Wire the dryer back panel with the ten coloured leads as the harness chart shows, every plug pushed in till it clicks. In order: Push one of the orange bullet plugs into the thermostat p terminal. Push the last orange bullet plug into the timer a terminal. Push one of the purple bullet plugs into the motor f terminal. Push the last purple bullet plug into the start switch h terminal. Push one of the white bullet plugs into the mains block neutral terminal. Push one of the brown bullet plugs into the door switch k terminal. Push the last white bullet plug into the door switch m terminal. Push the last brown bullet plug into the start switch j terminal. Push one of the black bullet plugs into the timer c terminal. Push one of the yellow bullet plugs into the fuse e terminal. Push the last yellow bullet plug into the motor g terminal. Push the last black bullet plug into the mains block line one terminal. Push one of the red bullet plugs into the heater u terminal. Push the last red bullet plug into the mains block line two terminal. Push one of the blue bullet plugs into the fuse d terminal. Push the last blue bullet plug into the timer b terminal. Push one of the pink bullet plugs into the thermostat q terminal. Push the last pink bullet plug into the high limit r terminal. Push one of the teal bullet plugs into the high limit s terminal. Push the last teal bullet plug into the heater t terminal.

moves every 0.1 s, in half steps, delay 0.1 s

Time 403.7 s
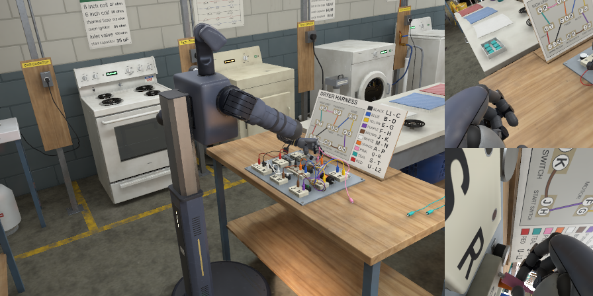C522 R604705683531546417594495533000t517535606i519555608m507545562r490543556l478542550e565649642 L484649774512594467406500467014t517473606i517433608m507456574r490460567l479461559e409655745

R498504504i505478482
R496504508
R495506514e483510510
R495508514e480514510
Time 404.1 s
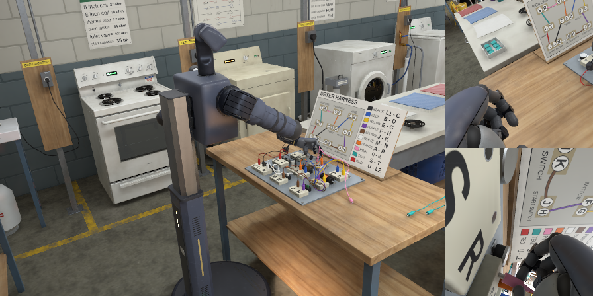C522 R604705684531546417594495532000t517536606i519556608m507545562r490543556l478542551e563649644 L484648774512594467406500467014t517473606i517433608m507456574r490460567l479461559e409655745

R494508512
R494510512
R494512509
R495514506
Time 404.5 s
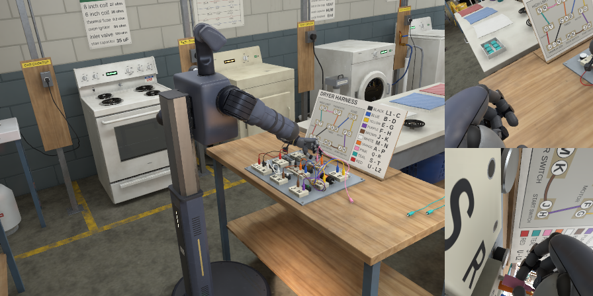C522 R604706685531545416595495532000t515536606i519556608m507545562r490543556l478542551e561650645 L484648774512594467406500467014t517473606i517433608m507456574r490460567l479461559e409655745

R495516506
R495516504
R495518504
R495520504
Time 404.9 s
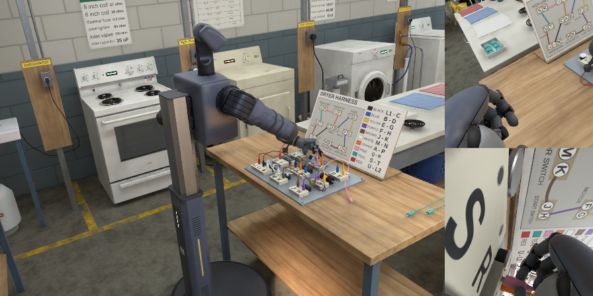C522 R603706685531545417594494532000t514536606i519556609m507545562r490543556l478542551e561651645 L484648774512594467406500467014t517473606i517433608m507456574r490460567l479461559e409655745

R495522504
R495520504
hold
hold
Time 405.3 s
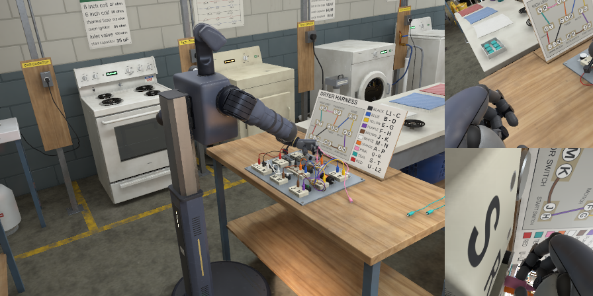C522 R603708685531545417594494532000t513536606i518556609m507545562r490543556l478542551e560651646 L484648774512594467406500467014t517473606i517433608m507456574r490460567l479461559e409655745

hold
R498512501t506520487i505480485
R500506497t503509496i502490495
R500502497t500499500i500500501
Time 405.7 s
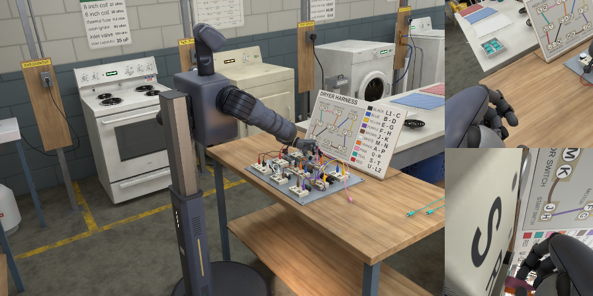C522 R603708685531546417594494532000t513536606i518556609m507545562r490543556l478542551e560651645 L484649774512594467406500467014t517473606i517433608m507456574r490460567l479461559e409655745

R502500499t500498500i500502500
R500500497t500497500i500503500
R500496497t500496501i500504499
R500494497t501490501i499510499m500499504r500498503l501498503
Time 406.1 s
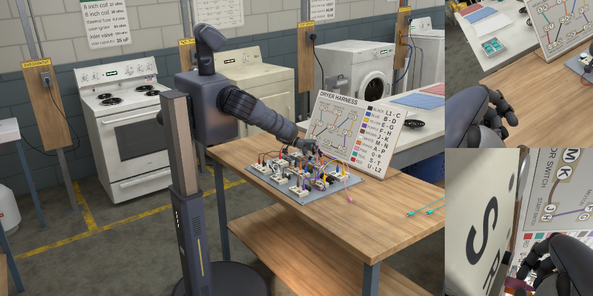C522 R603707685531546417594495533004t513533606i518559609m507545562r490543556l478542551e561651645 L484649774512594467406500467014t517473606i517433608m507456574r490460567l479461559e409655745

R502494499t502493501m500499506r500499503l500499503
Rt503497499i499505499m500499506r500498506l501498506
Rt503501500m500500506l500499503
Rm500500506
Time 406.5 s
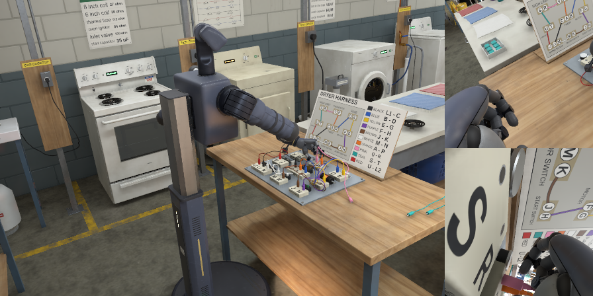C522 R603706685531546417594495533015t516526606i517568608m507544568r490541561l478540555e562651644 L484649774512594467406500467014t517473606i517433608m507456574r490460567l479461559e409655745

Rm500499505r500500502l500500502
Rr500500502
Rr500500502
R498500501r500500502l501500502
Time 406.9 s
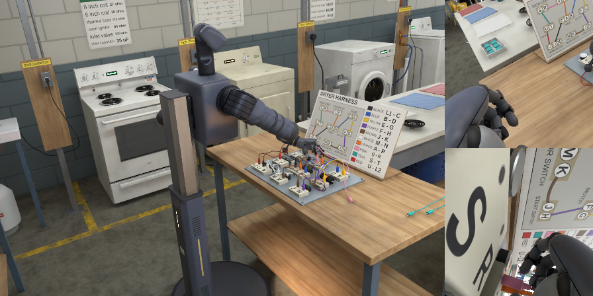C522 R603706685531546417594495533013t517527607i517567608m507543574r490541564l478540558e562651644 L484649774512594467406500467014t517473606i517433608m507456574r490460567l479461559e409655745

hold
Rr500499501
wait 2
R497478510
R493456517
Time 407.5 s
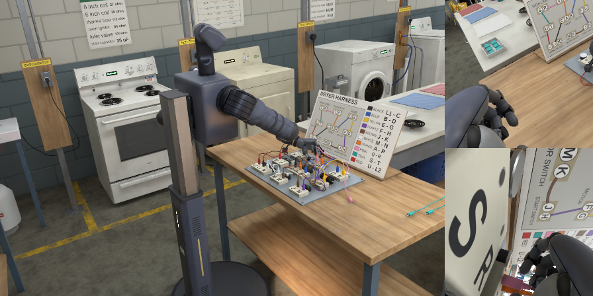C522 R603706685531546417594495533013t517527607i517567608m507543574r490540566l479540559e562650645 L484649774512594467406500467014t517473606i517433608m507456574r490460567l479461559e409655745

R491448509504498502500e530474491
R490452493510496503500e557440483
R492454481511498505500e565414485
R494456475509498506500e557414486
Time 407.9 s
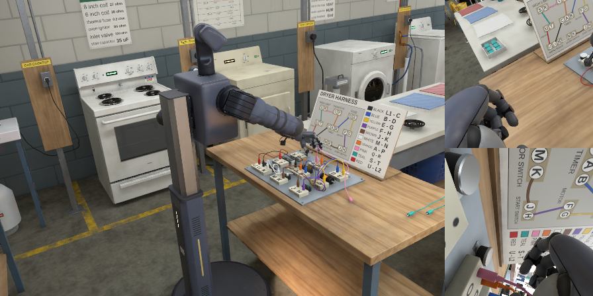C522 R601695687533550420594495535013t517527607i517567608m507543574r490540566l479540559e572638643 L484649774512594467406500467014t517473606i517433608m507456574r490460567l479461559e409655745

R492456454516496508500e562424456
R490456428525494511500e571428414
R488454405529494513500e569430386
R489452392532492517500e557440360
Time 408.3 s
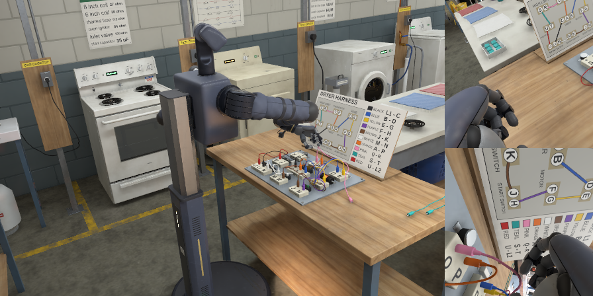C522 R599686675533563430592496539013t517527607i517567608m507543574r490540566l479540559e586622626 L484649775512594467406500467014t517473606i517433608m507456574r490460567l479461559e409655745

R490452387534492520500e541450335
R490452384537492520500e520456316
R490450387537490520500e494456307
R488452391537490520500
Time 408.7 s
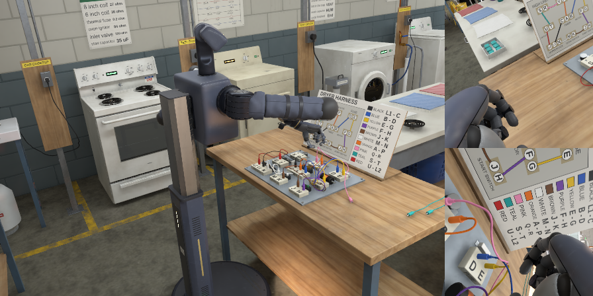C522 R597676652527583452589497545013t517527607i517567608m507543574r490540566l479540559e591612587 L484649774512594467406500467014t517473606i517433608m507456574r490460567l479461559e409655745

R488454395534490520500
R492458400532492521500
R493460404532492521500
R490462404532490521500
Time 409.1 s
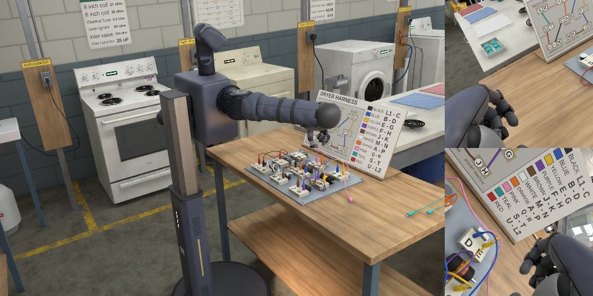C522 R594667630515596476586498551013t517527607i517567608m507543574r490540566l479540559e571606545 L484649774512594467406500467014t517473606i517433608m507456574r490460567l479461559e409655745

R491460403531490522500
R492460400531490522500
R494458399532492524500e326514426
R495458397532492524500
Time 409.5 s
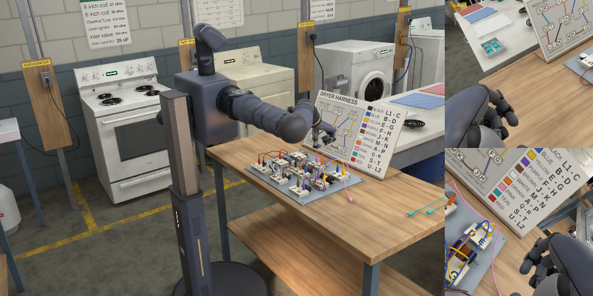C522 R592659609500600500582500557013t517527607i517567608m507543574r490540566l479540559e533605521 L484649774512594467406500467014t517473606i517433608m507456574r490460567l479461559e409655745

R496462402532492524500
R497466411529492523500
R497472431523492518500e453518497
R497480451517494513500e476520500
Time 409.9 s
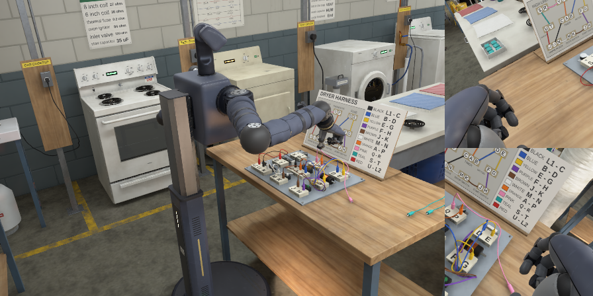C522 R590650590484596522579499561013t517527607i517567608m507543574r490540566l479540559e514609518 L484648774512594467406500467014t517473606i517433608m507456574r490460567l479461559e409655745

R498492477509496509500
R498498494
hold
hold
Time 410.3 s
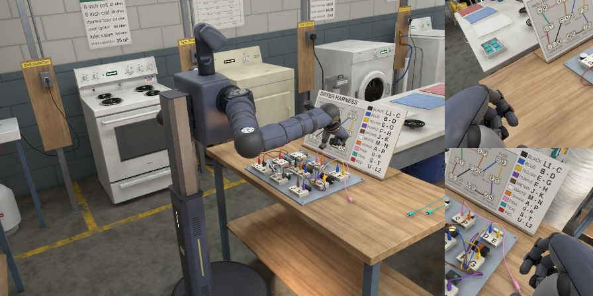C522 R590648586478594527577499563013t517527607i517567608m507543574r490540566l479540559e513610518 L484649774512594467406500467014t517473606i517433608m507456574r490460567l479461559e409655745

B500500498
B497500489
B493500474
R498500497 B490500458
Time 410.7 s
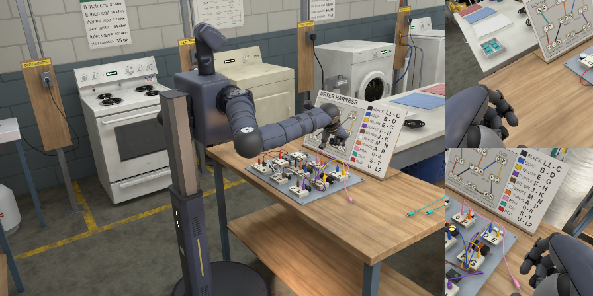C522 R589648584478594527578500562013t517527607i517567608m507543574r490540566l479540559e512610517 L486649774511594467405500468014t517473606i517433608m507456574r490460567l479461559e410655745

L499498496 B487501446
R496500495 B484501436
B483501432
B483501432
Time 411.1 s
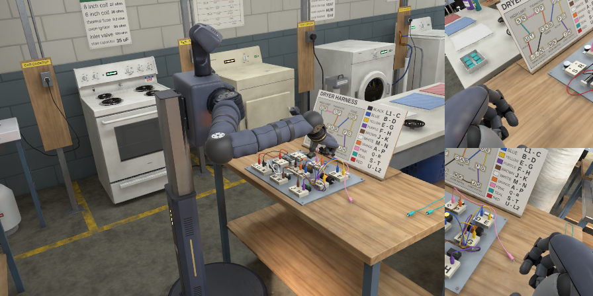C522 R573648563483594530587500549013t517527607i517567608m507543574r490540566l479540559e486610509 L501649767506594466401500483014t517473606i517433608m507456574r490460567l479461559e422654750

B484501435
B485501442
B488501453
B492500467
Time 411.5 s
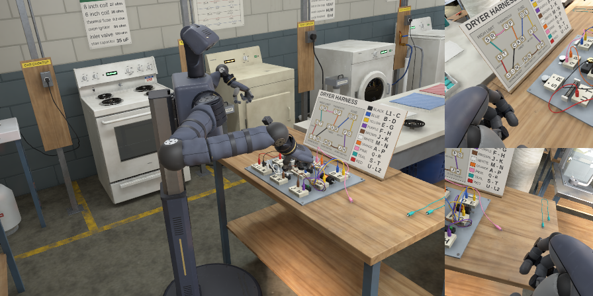C522 R546648539490594533596500530013t517527607i517567608m507543574r490540566l479540559e448610505 L520648753498594465400500505014t517473606i517433608m507456574r490460567l479461559e441654755

R504500502 B496500484
L502502503 B499500491
R505500504 L501502504 B500500484
L501500502 B501500467
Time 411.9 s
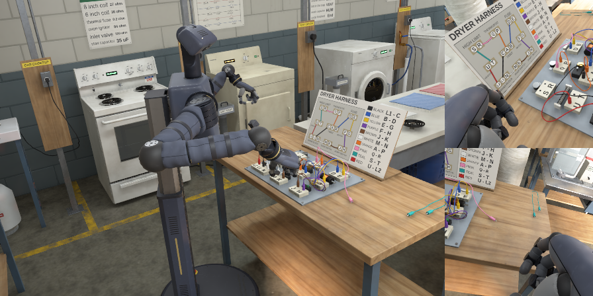C522 R540648534492594534597500524013t517527607i517567608m507543574r490540566l479540559e441610505 L525649750497594465401500510014t517473606i517433608m507456574r490460567l479461559e446655755

B501500452
R496502495 L499498496 B501500441
B501500434
R497500500 L502500499 B502500431
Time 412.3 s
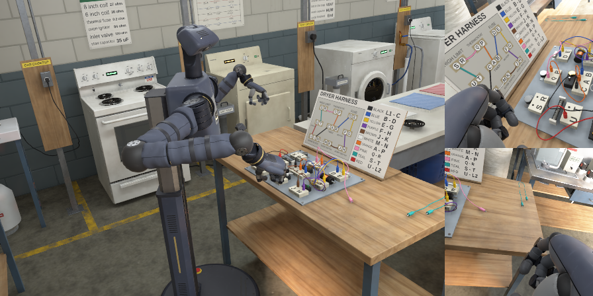C522 R524648522497594534600500509013t517527607i517567608m507543574r490540566l479540559e419610509 L542648737491594466403500526014t517473606i517433608m507456574r490460567l479461559e467654754

B502500433
B501500439
B501500449
R500500500 B501500462
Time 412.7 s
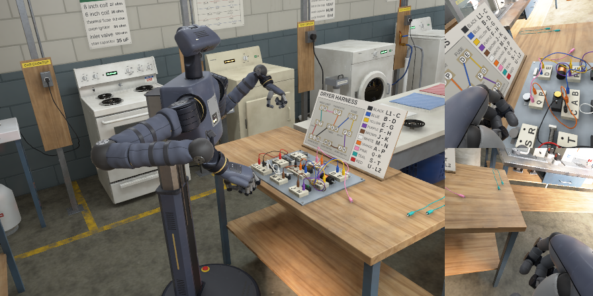C522 R500648510504594534599500490013t517527607i517567608m507543574r490540566l479540559e397610518 L561649717485594469410500544014t517473606i517433608m507456574r490460567l479461559e489654750

L498500501 B500500478
R504500502
L498500504
hold
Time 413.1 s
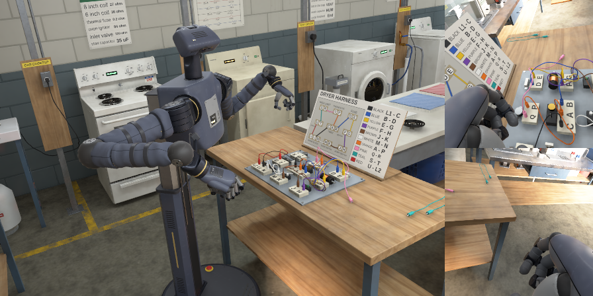C522 R493648508506594534599500484013t517527607i517567608m507543574r490540566l479540559e392610520 L565649711483594470413500549014t517473606i517433608m507456574r490460567l479461559e493654748

hold
hold
L512508479500498500500
L524518455498494501500
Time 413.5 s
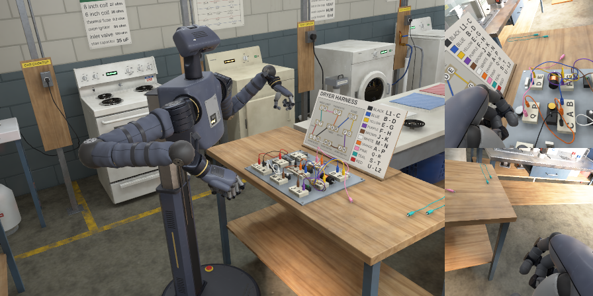C522 R494648508506594534599500484013t517527607i517567608m507543574r490540566l479540559e392610520 L565649711483594469413500549014t517473606i517433608m507456574r490460567l479461559e494655748

L539526430497490502500
L548532413496488501500
L553536405496486501500
L553536403496486501500
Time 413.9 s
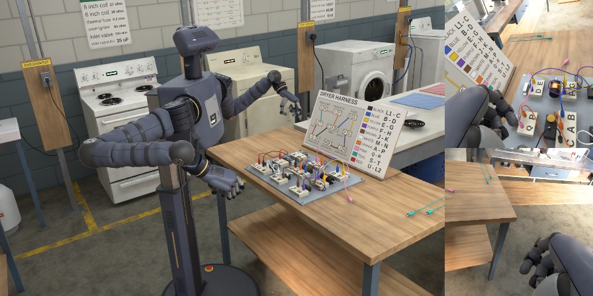C522 R494648508506594534599500484013t517527607i517567608m507543574r490540566l479540559e392610520 L574655695484593466409500542014t517473606i517433608m507456574r490460567l479461559e501654748

L553536403494486499500
L554536404494484499500e559516470
L554538404493484500500e563526454
L555536401493486500500e561534441
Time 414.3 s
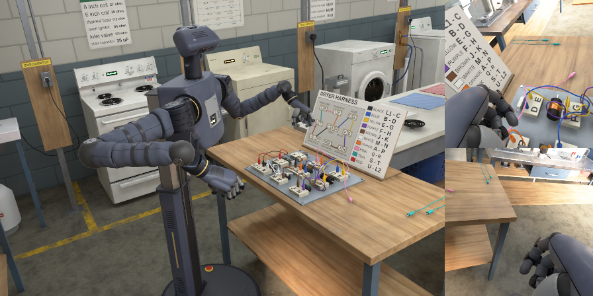C522 R494648508506594534599500484013t517527607i517567608m507543574r490540566l479540559e392610520 L586663674486591462405499532014t517473606i517433608m507456574r490460567l479461559e514656742

L553536403494486499500e559538428
L553536403494484499500e552540418
L553538403496484501500e547538412
L553536403496486501500
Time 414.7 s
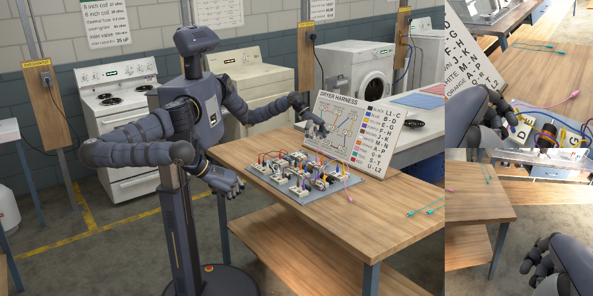C522 R494648508506594534599500484013t517527607i517567608m507543574r490540566l479540559e392610520 L598671653490590457403499522014t517473606i517433608m507456574r490460567l479461559e526664725

L555536401494486499500
L555538401494486499500
L553540403494486499500
L551542407494486499500
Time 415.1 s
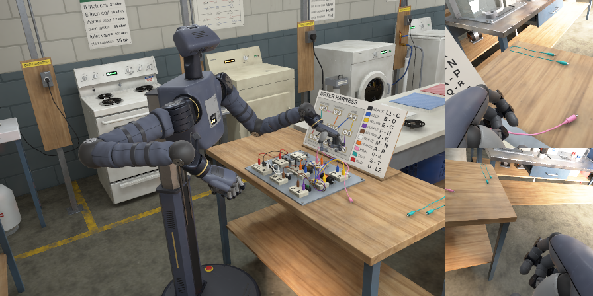C522 R494648508506594534599500484013t517527607i517567608m507543574r490540566l479540559e392610520 L610679631493588453401499513014t517473606i517433608m507456574r490460567l479461559e534669704

L542558415496486498500
L533576429496486498500
L519590452497490500500
L507592473497494500500
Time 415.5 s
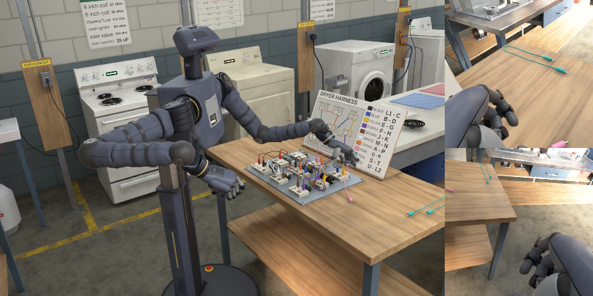C522 R494648508506594534599500484013t517527607i517567608m507543574r490540566l479540559e392610520 L619693614498586450400500504014t517473606i517433608m507456574r490460567l479461559e534672689

L499578486499496498500
L497558492499496498500
L499532496
hold
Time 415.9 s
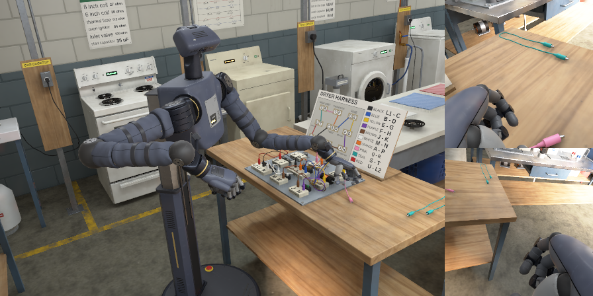C522 R494648508506594534599500484013t517527607i517567608m507543574r490540566l479540559e392610520 L619708611499586449400500501014t517473606i517433608m507456574r490460567l479461559e531674686

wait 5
L500498500
hold
hold
hold
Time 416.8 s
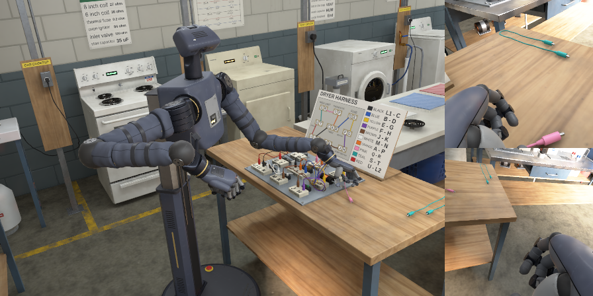C522 R494648508506594534599500484013t517527607i517567608m507543574r490540566l479540559e392610520 L619709611500586449400500501014t517473606i517433608m507456574r490460567l479461559e531674686

L500518476e508496487
L499536454e517490476
L499548451e512492469
L500550463
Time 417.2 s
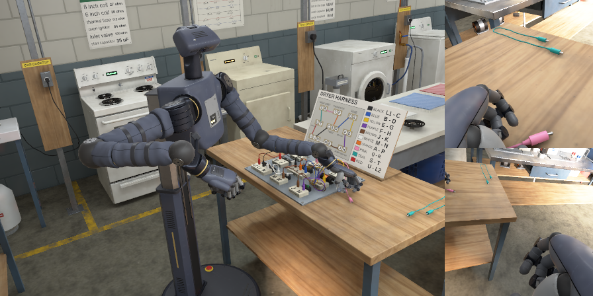C522 R494648508506594534599500484013t517527607i517567608m507543574r490540566l479540559e392610520 L619715603500586449400500501014t517473606i517433608m507456574r490460567l479461559e533673681

L498532480
L499510496
hold
Lt500496500i501504500
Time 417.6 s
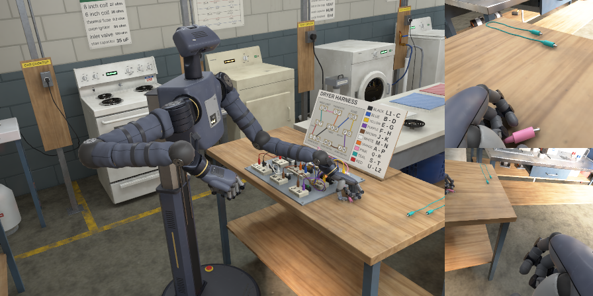C522 R494648508506594534599500484013t517527607i517567608m507543574r490540566l479540559e392610520 L619719601500586449400500501014t518473606i517433608m507456574r490460567l479461559e534673678

Lt500495500i501505500
hold
Li500505500
Li500505500
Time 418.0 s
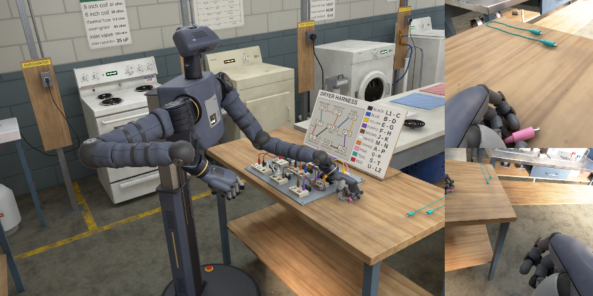C522 R494648508506594534599500484013t517527607i517567608m507543574r490540566l479540559e392610520 L619719601500586449400500501006t518469606i518438608m507456574r490460567l479461559e533673678

Lt499498500i500505500
Lt499497500i500505500
Lt499497500i500505500
Lt500499499i500502499r500500499
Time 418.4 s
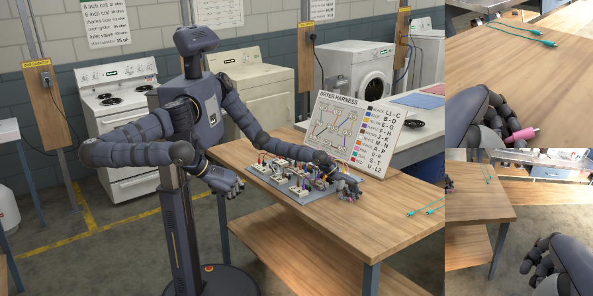C522 R494648508506594534599500484013t517527607i517567608m507543574r490540566l479540559e392610520 L619719601500586449400500501002t518467606i518443608m507456574r490460567l479461559e533673678

Lt500495498i501505497m500500498r500500497l500500499
Lt501491496i502508495m500500497l500500497
Lm500500497r500500497
Li501508496m500500497r500500497l501500497
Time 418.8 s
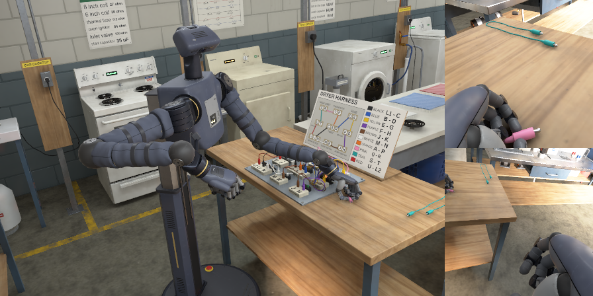C522 R494648508506594534599500484013t517527607i517567608m507543574r490540566l479540559e392610520 L619719601500586449400500501001t518466606i519444607m507456571r490460564l479460557e533673678

L500502500t500493497i500507497m500500497r500500497
Lt500492496i501508496m500500497r500500497l501499498
Lt501491496m500500497r500500497l500500498
Lm500500497l500500498
L500498500t501489495i502511495m500500497r500499498l500500498
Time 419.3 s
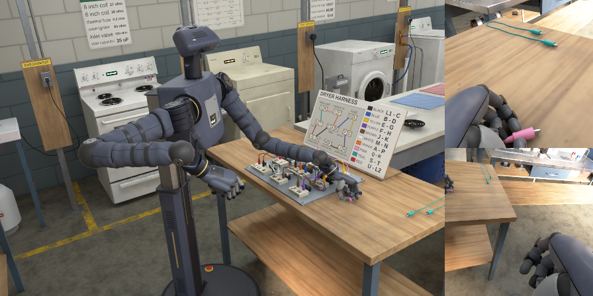C522 R494648508506594534599500484013t517527607i517567608m507543574r490540566l479540559e392610520 L619719601500586449400500501001t518466606i519444607m507456567r490460560l479460554e533673678

L500476500503504500500t502482490i504516490
L501450504508508501500t502480488i504519487m500499498r500499499l500499499
L495430528519520499500t502482490i504516489m500499498r500499498l500499499
L488424555528532495500t501485492i503514491l500499499
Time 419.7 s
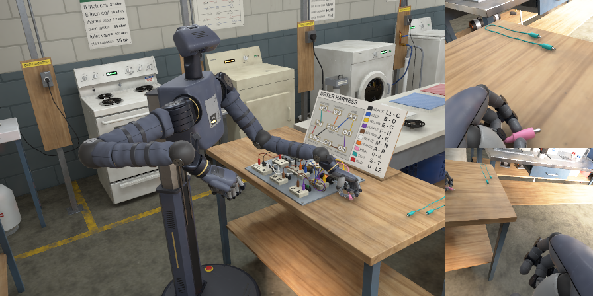C522 R494648508506594534599500484013t517527607i517567608m507543574r490540566l479540559e392610520 L619712602497588453400500505000t518465606i519444608m507455564r490459558l479459552e536671682

L482430574533536494500t502483490i504516489l500499499
L480440581534538493500t502480488i504518487r499499499
L479444584535538490500t503478486i505520485
L478446582532538487500r499498499
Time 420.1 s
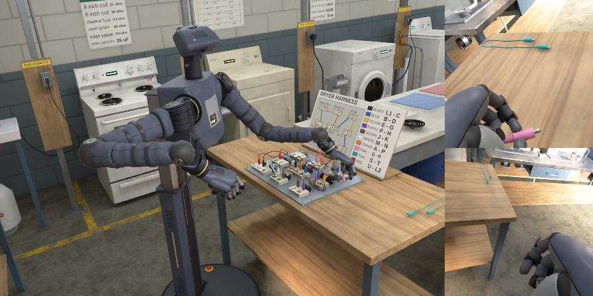C522 R494648508506594534599500484013t517527607i517567608m507543574r490540566l479540559e392610520 L615698619494597478405501532001t518465606i519444608m507455563r490458556l478458551e542665699

L476448584531538485500
L475450585530538483500i505521485e508454586
L476452586529538482500
L476456586528538480500
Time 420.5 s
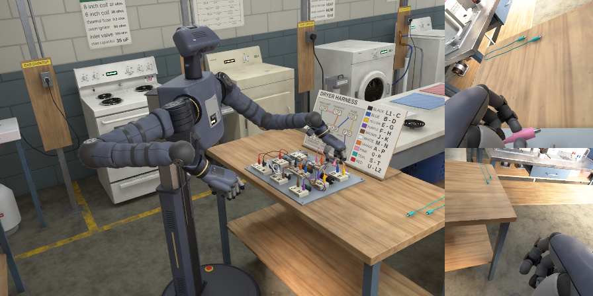C522 R494648508506594534599500484013t517527607i517567608m507543574r490540566l479540559e392610520 L610687638504600502418502557000t518465606i519444608m507455563r490457556l478458551e542656718

L474466588525538477500
L474474588524538475500
L474484588523538474500
L474492588519536472500t503479486i505519485
